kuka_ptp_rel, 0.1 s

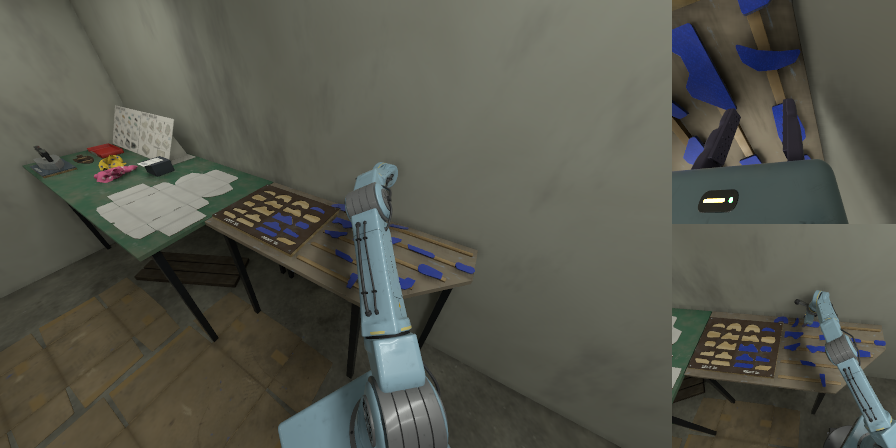R joints 17 60 -36 55 33 74 75, 703 -343 70, 37 6 -93, 46 -88 12, 53. Torso joints 419. Head -26 38. Camera 17 147 620, 71 -35 -62, -44 -90 0

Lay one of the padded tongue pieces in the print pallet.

PTP_REL {A1 0.78, A2 0.02, A3 -0.43, A4 0.71, A5 -0.73, A6 -0.53, A7 -0.89}
